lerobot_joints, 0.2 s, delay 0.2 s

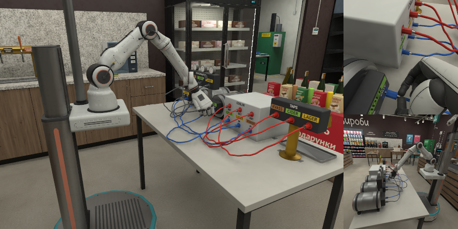R joints -15 45 95 136 -32 -16, 754 116 858, 43 36 -82, 13 -93 -34, 0, tips 21 54 154, 27 75 155, 9 63 94, -14 59 83, -30 58 76. Torso joints 591. Base. Camera 48 -1261 1362, 28 91 -32, 95 -30 -1
{"j1.pos": -14.9, "j2.pos": 45.3, "j3.pos": 95.5, "j4.pos": 135.9, "j5.pos": -32.1, "j6.pos": -16.0, "grip.pos": 0, "thumb_x.pos": 20.8, "thumb_y.pos": 54.1, "thumb_z.pos": 154.0, "index_x.pos": 26.5, "index_y.pos": 75.4, "index_z.pos": 155.5, "middle_x.pos": 9.0, "middle_y.pos": 62.8, "middle_z.pos": 93.9, "ring_x.pos": -13.9, "ring_y.pos": 59.3, "ring_z.pos": 83.1, "little_x.pos": -30.4, "little_y.pos": 57.5, "little_z.pos": 75.6, "t1.pos": 590.7, "forward.pos": 0.0, "left.pos": 0.0, "turn_left.pos": 0.0}

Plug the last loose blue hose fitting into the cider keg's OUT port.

{"j1.pos": -15.0, "j2.pos": 44.2, "j3.pos": 96.4, "j4.pos": 135.6, "j5.pos": -31.5, "j6.pos": -16.1, "grip.pos": 0, "thumb_x.pos": 27.8, "thumb_y.pos": 77.2, "thumb_z.pos": 141.3, "index_x.pos": 31.5, "index_y.pos": 53.3, "index_z.pos": 142.8, "middle_x.pos": 9.0, "middle_y.pos": 62.8, "middle_z.pos": 92.7, "ring_x.pos": -14.0, "ring_y.pos": 59.5, "ring_z.pos": 82.3, "little_x.pos": -30.4, "little_y.pos": 58.6, "little_z.pos": 74.9, "t1.pos": 590.8, "forward.pos": 1.1, "left.pos": -0.1, "turn_left.pos": -0.1}
